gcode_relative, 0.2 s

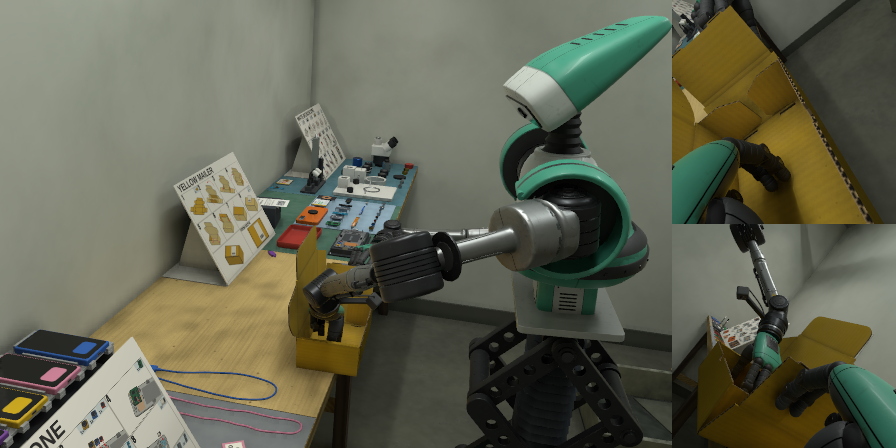R 409 -179 871, 17 67 -72, 18 70 69, 64, tips 15 8 125, 24 85 125, 6 88 126, -10 40 66, -22 39 60. L 436 50 817, 0 -1 -100, -10 100 -1, 72, tips 15 -2 124, 24 -90 125, 6 -89 125, -10 -40 66, -21 -39 60. Base. Camera 205 1251 1540, 18 -92 -33, -97 -21 6

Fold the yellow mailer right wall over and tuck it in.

T1 G91 G1 X6.6 Y18.9 Z8.5 A-2.1 B0.7 C6.4 S63.4
T1 M100 (middle) -0.8 -1.1 -1.0
T2 G91 G1 X0.0 Y0.0 Z0.0 A0.0 B0.0 C0.0 S68.8
T2 M100 (middle) 0.0 -1.3 0.2
